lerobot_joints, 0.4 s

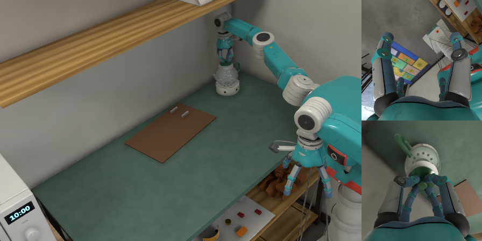R joints 103 133 -114 28 -79 96 78, -69 -853 187, -1 0 -100, 96 27 -1, 18, tips 0 -15 123, 16 0 124, 0 16 123, -15 0 123. L joints 113 39 -63 84 -65 109 -14, 412 71 344, 0 0 -100, 0 -100 0, 126, tips 0 73 123, 73 0 123, 0 -73 123, -73 0 123. Torso joints 427. Base. Camera 1034 529 1109, -40 -70 -59, -82 56 -12
{"right_j1.pos": 102.6, "right_j2.pos": 132.5, "right_j3.pos": -114.2, "right_j4.pos": 28.5, "right_j5.pos": -79.2, "right_j6.pos": 96.4, "right_j7.pos": 77.9, "right_grip.pos": 14, "right_thumb_x.pos": 0.0, "right_thumb_y.pos": -15.2, "right_thumb_z.pos": 123.4, "right_index_x.pos": 16.5, "right_index_y.pos": 0.0, "right_index_z.pos": 123.8, "right_middle_x.pos": 0.0, "right_middle_y.pos": 16.0, "right_middle_z.pos": 123.5, "right_ring_x.pos": -14.9, "right_ring_y.pos": 0.0, "right_ring_z.pos": 123.3, "left_j1.pos": 113.0, "left_j2.pos": 39.2, "left_j3.pos": -63.0, "left_j4.pos": 83.6, "left_j5.pos": -65.1, "left_j6.pos": 108.8, "left_j7.pos": -14.3, "left_grip.pos": 100, "left_thumb_x.pos": 0.0, "left_thumb_y.pos": 72.7, "left_thumb_z.pos": 123.1, "left_index_x.pos": 72.8, "left_index_y.pos": 0.0, "left_index_z.pos": 123.1, "left_middle_x.pos": 0.0, "left_middle_y.pos": -72.8, "left_middle_z.pos": 123.1, "left_ring_x.pos": -72.8, "left_ring_y.pos": 0.0, "left_ring_z.pos": 123.1, "t1.pos": 426.9, "forward.pos": 0.0, "left.pos": 0.0, "turn_left.pos": 0.0}

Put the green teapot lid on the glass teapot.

{"right_j1.pos": 102.7, "right_j2.pos": 132.6, "right_j3.pos": -114.3, "right_j4.pos": 28.6, "right_j5.pos": -79.2, "right_j6.pos": 96.3, "right_j7.pos": 77.9, "right_grip.pos": 22, "right_thumb_x.pos": 0.0, "right_thumb_y.pos": -19.7, "right_thumb_z.pos": 122.8, "right_index_x.pos": 20.9, "right_index_y.pos": 0.0, "right_index_z.pos": 123.2, "right_middle_x.pos": 0.0, "right_middle_y.pos": 20.5, "right_middle_z.pos": 122.9, "right_ring_x.pos": -19.4, "right_ring_y.pos": 0.0, "right_ring_z.pos": 122.8, "left_j1.pos": 113.0, "left_j2.pos": 39.2, "left_j3.pos": -63.0, "left_j4.pos": 83.6, "left_j5.pos": -65.1, "left_j6.pos": 108.8, "left_j7.pos": -14.3, "left_grip.pos": 100, "left_thumb_x.pos": 0.0, "left_thumb_y.pos": 72.7, "left_thumb_z.pos": 123.1, "left_index_x.pos": 72.8, "left_index_y.pos": 0.0, "left_index_z.pos": 123.1, "left_middle_x.pos": 0.0, "left_middle_y.pos": -72.8, "left_middle_z.pos": 123.1, "left_ring_x.pos": -72.8, "left_ring_y.pos": 0.0, "left_ring_z.pos": 123.1, "t1.pos": 426.9, "forward.pos": 0.0, "left.pos": 0.0, "turn_left.pos": 0.0}
